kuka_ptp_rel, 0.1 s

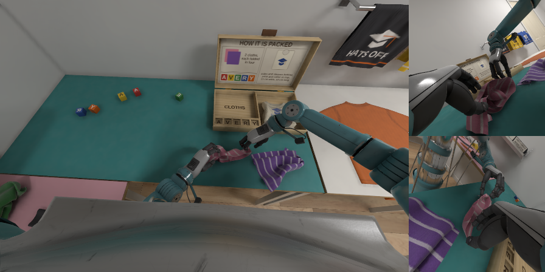R joints 47 40 -65 80 94 -65 -80, 412 -181 823, 0 0 -100, -23 97 0, 28, tips 15 26 125, 21 68 126, 4 69 125. L joints -12 12 -36 98 11 5 4, 352 -24 839, 48 -56 -68, -68 25 -69, 35, tips 15 -22 124, 21 -72 126, 4 -72 125. Torso joints 377. Base. Head 3 60. Camera 112 4 1417, 50 3 -87, 6 -100 0

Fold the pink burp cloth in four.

R: PTP_REL {A1 -0.17, A2 -0.27, A3 -0.32, A4 -0.51, A5 0.03, A6 0.43, A7 -0.39}
R: GRIP(27.8)
L: PTP_REL {A1 0.48, A2 -0.25, A3 -0.07, A4 -0.49, A5 0.04, A6 -0.03, A7 0.05}
L: GRIP(34.7)
